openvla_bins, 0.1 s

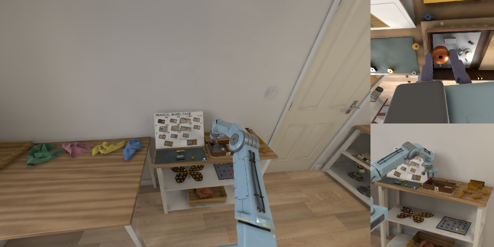R 218 143 1003, -7 68 73, 97 -13 22, 30. Base. Camera 1536, 0 -85 -52

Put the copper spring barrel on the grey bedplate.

144 129 132 129 134 132 73 128 128 128
